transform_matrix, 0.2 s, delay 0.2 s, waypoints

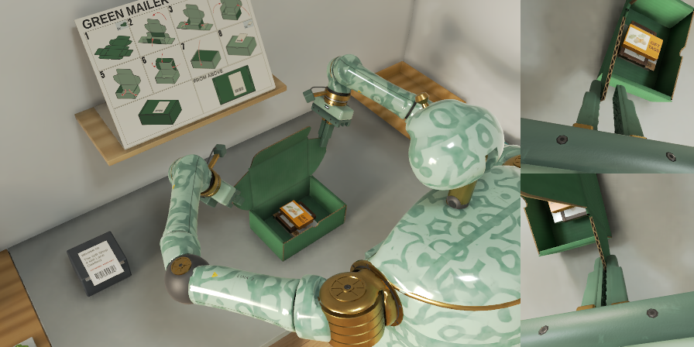R 612 -170 935, -7 35 -93, 100 -3 -9, 2. L 596 130 916, 2 -59 -80, -98 -16 9, 16. Base. Camera -250 655 1982, 58 -41 -70, -59 -80 -2
right matrix: 0.060 0.996 -0.069 0.612 0.936 -0.033 0.351 -0.170 0.347 -0.085 -0.934 0.935; gripper: 0.002
left matrix: 0.182 -0.983 0.025 0.596 -0.789 -0.161 -0.593 0.130 0.587 0.089 -0.805 0.916; gripper: 0.016
base: 0.000 0.000 0.000

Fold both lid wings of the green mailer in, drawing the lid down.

right matrix: 0.062 0.996 -0.062 0.612 0.934 -0.036 0.354 -0.170 0.351 -0.080 -0.933 0.935; gripper: 0.000
left matrix: 0.188 -0.982 0.032 0.597 -0.787 -0.170 -0.594 0.130 0.588 0.087 -0.804 0.916; gripper: 0.000
